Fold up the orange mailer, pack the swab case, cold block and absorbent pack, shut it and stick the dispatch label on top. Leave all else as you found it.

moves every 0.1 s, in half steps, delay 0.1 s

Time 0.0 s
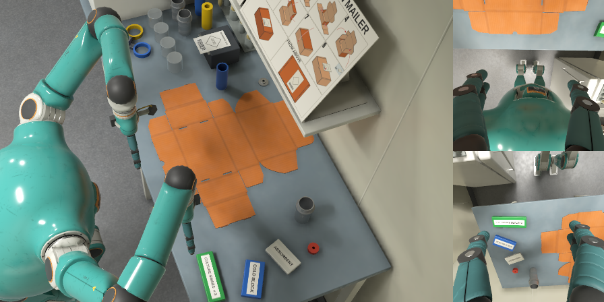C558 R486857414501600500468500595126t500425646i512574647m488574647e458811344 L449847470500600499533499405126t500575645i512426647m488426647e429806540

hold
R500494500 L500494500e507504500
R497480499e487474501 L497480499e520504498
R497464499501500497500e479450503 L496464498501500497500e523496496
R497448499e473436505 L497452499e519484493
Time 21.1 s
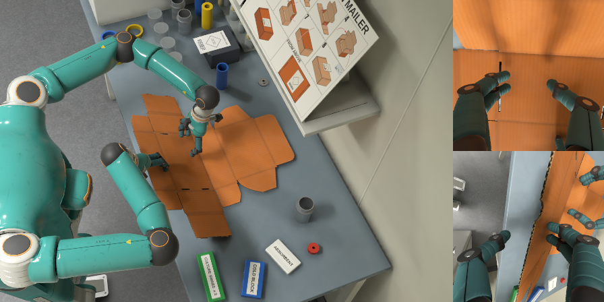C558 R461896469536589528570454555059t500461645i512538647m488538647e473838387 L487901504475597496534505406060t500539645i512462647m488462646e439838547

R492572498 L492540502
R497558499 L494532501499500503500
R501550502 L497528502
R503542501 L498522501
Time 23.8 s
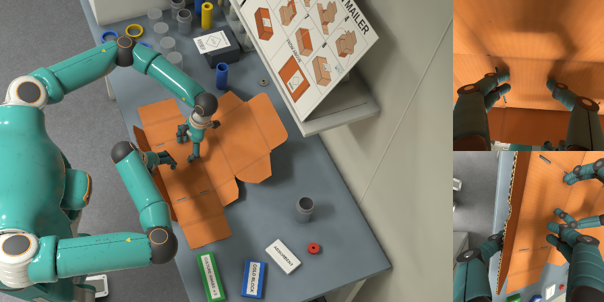C558 R471895475538589526573454550063t500457646i512538647m488538647e472836391 L485909504474597495534505406060t500539645i512462647m488462646e439842547

R562494519500526500500t500508500 L498524501t500503501
R552482506502520499500t500509499
R542458485502512499500t500510499
R541446460t500509499e508462458
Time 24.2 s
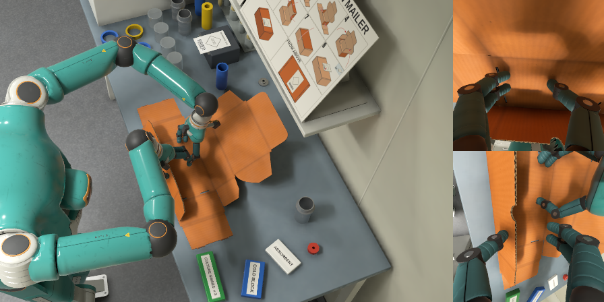C558 R481891476541589520581455538061t500460646i512538647m488538647e472834392 L485909504474597495535505406060t500540645i512463647m488462646e439842547

R544448441t500507499
R553466427t500503500
R563486417t500496501 Lt500502501
R572504421497502506500t500495501 Li500503501
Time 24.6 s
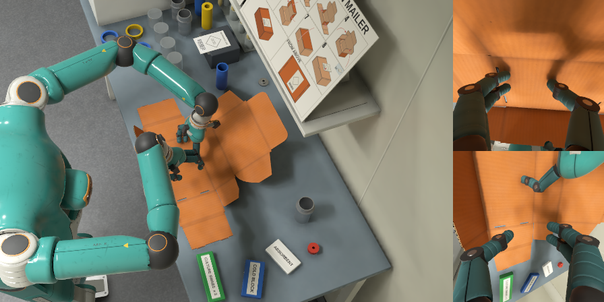C558 R491882463542589519581454537054t500467645i512538647m488538647e474829375 L485909504474597495535505406060t500539645i512463647m488462646e439842547

R579514433496502516500t500495500
R588526448492504526500
R595534460490506534500
R589534471490504534500
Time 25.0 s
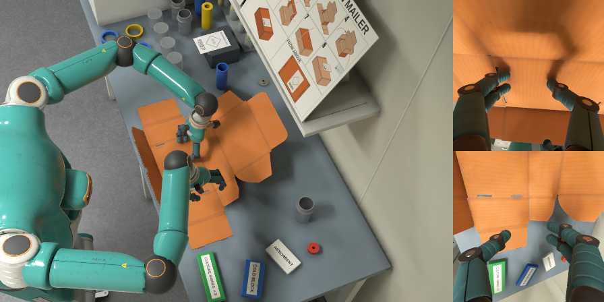C558 R508886449529595515587467537059t500461645i512538647m488538647e473832370 L485909504474597495535505406060t500539646i512462647m488462646e439842547

R581530476492504530500
R573528478493504527500
R553520483495504519500 Li500503500
R525510492
